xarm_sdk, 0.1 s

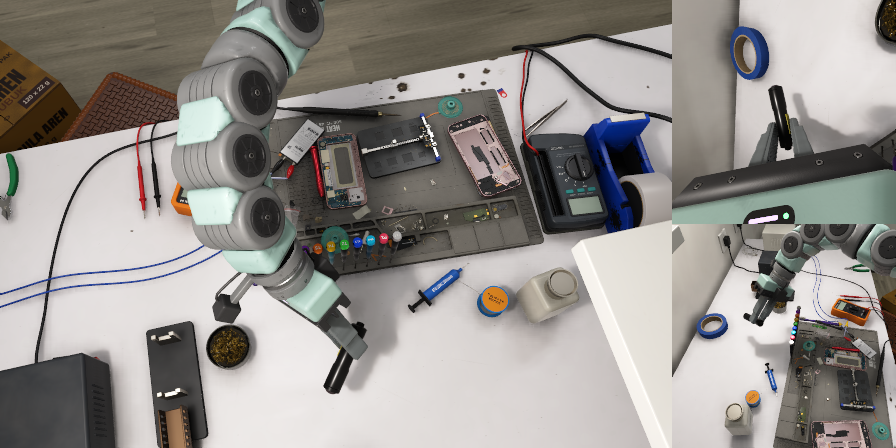R 732 -35 99, 48 38 -79, -65 -46 -61, 21. Base. Camera 869 -82 864, -37 8 -93, 23 97 0
arm.set_servo_cartesian([731.8, -35.3, 98.8, -142.5, 1.3, -53.4])
arm.set_gripper_position(166)
base.move(0.0, 0.0, 0.0)

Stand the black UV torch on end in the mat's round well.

arm.set_servo_cartesian([719.7, -54.2, 104.7, -140.0, 9.0, -58.1])
arm.set_gripper_position(1)
base.move(-0.1, 0.0, 0.0)
